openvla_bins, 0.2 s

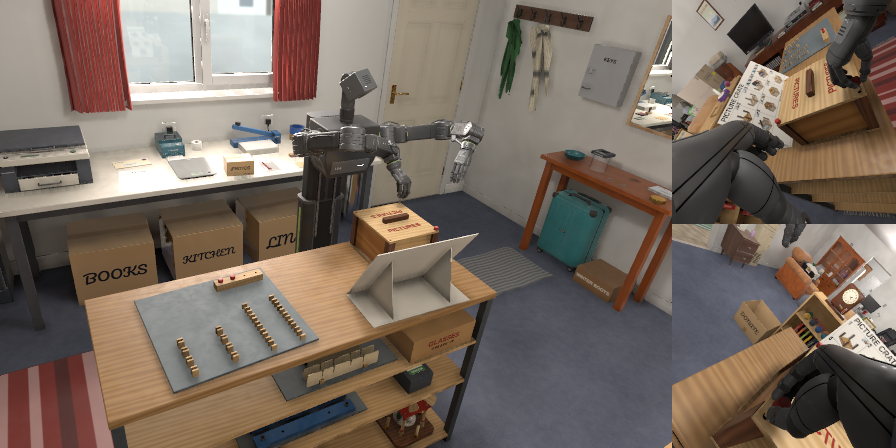R 283 -126 2086, -7 88 47, 70 37 -61, 9, tips 13 28 104, 17 47 105, 4 52 105, -10 44 102, -23 46 92. L 511 -204 2074, -9 87 48, 48 -39 79, 81, tips 13 10 103, 18 -89 104, 3 -90 105, -11 -90 102, -24 -88 86. Base. Camera 1079, 9 -87 -48

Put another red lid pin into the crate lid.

128 129 127 128 128 128 0 128 128 128 128 128 128 128 128 128 128 128 128 128 128 128 128 128 128 128 128 128 255 128 128 128 128 128 128 128 128 128 128 128 128 128 128 128 128 128 128
